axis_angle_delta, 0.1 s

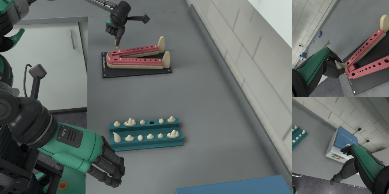R 427 -278 323, 0 0 -100, 100 0 0, 96, tips 15 -12 123, 21 106 124, 4 106 125, -13 107 122, -28 104 102. L 388 453 131, -17 -3 -99, 17 -99 0, 4, tips 15 -33 124, 16 -59 126, 6 -44 67, -10 -41 60, -21 -41 54. Camera 537 -549 800, -1 70 -71, 100 4 3

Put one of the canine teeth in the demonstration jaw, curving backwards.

right position: 0.0 0.0 0.0; rotation: -0.12 0.24 -0.96 0.1
left position: -0.9 1.9 -0.6; rotation: 0.00 0.00 1.00 6.9; gripper: 0.0; thumb: 0.1 -0.6 -0.2; index: 0.1 0.6 -0.2; middle: 0.0 0.0 0.0; ring: 0.0 0.0 0.0; little: 0.1 0.1 0.1
